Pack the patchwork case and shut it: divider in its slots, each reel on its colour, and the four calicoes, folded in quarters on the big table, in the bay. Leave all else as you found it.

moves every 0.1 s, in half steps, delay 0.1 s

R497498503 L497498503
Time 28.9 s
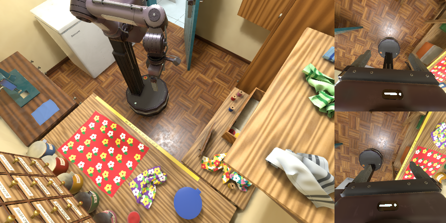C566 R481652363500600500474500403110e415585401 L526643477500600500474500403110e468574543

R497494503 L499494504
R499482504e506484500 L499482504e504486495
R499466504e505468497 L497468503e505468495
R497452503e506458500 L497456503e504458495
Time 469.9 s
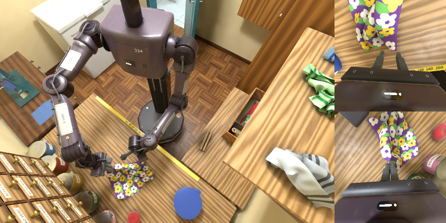C566 R409722268520597488510486402002e375633345 L450744285502598483452516586034e506696359

L487518501512500508500
L492514500509500505500
L495508503505500504500
L499504504503500503497
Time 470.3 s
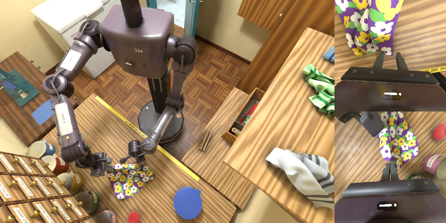C566 R409722268520597488510486402002e375633345 L447748285497600491452506587034e500695357

L501500502502500501497
hold
hold
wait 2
L501502502
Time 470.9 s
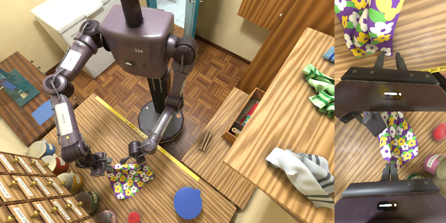C566 R409722268520597488510486402002e375633345 L447749285497600493452505587031e500695357

L501506502499498502500
L499512502501496502500
L499516504501494502500
L499516504502494501500
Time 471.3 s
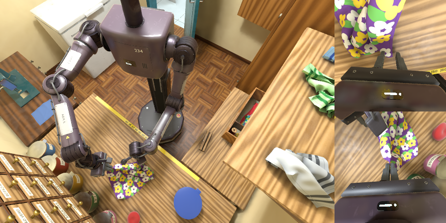C566 R409722268520597488510486402002e375633345 L447751285496600493450504586031e500695357

L499514504502494501500
L499510504501494502500
L501506504
L501502502
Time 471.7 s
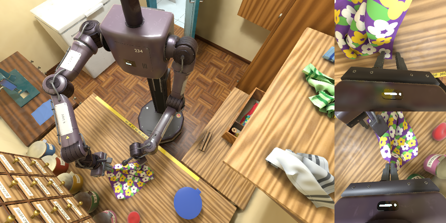C566 R409722268520597488510486402002e375633345 L446754285495600494446502584031e501695356

hold
hold
L499500502
L499502502
L501502502
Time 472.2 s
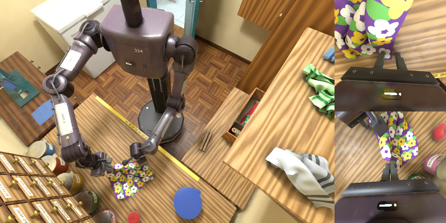C566 R409722268520597488510486402002e375633345 L446755285495600494446502584031e502695356

L501504502
L501506502
hold
L501504502502500501492
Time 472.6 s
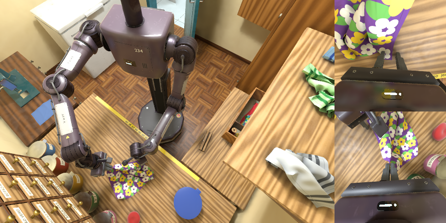C566 R409722268520597488510486402002e375633345 L446755285495600494446503584031e502695356

L504504499
L505504497500500500485
L507504496
L508504494500500500478
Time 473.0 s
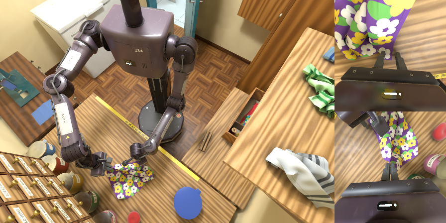C566 R409722268520597488510486402002e375633345 L446755284495600494446502584030e502695356

L507504496502500501500
L505506497
L505506497500500500495
L507504498
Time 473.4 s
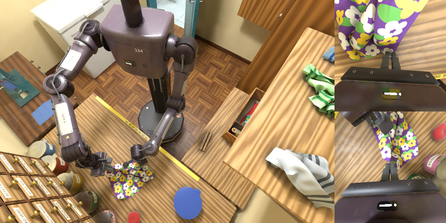C566 R409722268520597488510486402002e375633345 L447755283495600494446502584001e502694355

hold
L504506501
hold
hold
hold
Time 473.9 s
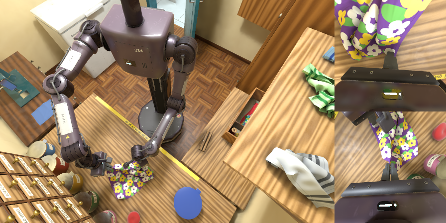C566 R409722268520597488510486402002e375633345 L448755282495600494446502584000e502694354

L501498502
L503496503501500498500
L501492502499500498500
L501486504497498497507
L500486506497498497500
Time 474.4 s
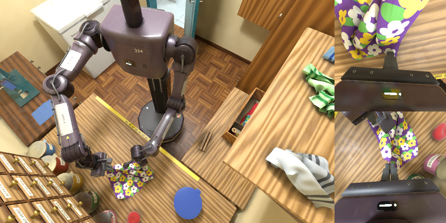C566 R409723268520597488510486402002e375633345 L448754282496600494446503584000e502694354

L498488506497500497514
L498488508
L498490508496500499514
L495492509496500499500
